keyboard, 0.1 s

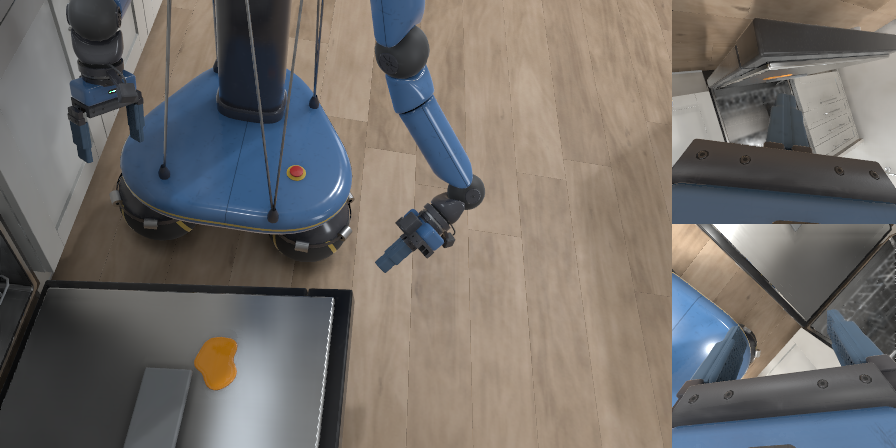R -281 878 710, 2 94 -34, -66 -24 -71, 94. L 241 1102 632, -68 52 -51, 30 -44 -85, 0. Camera 1491, 11 83 54, 99 -13 0

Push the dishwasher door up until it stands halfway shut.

R> f10 L> f10
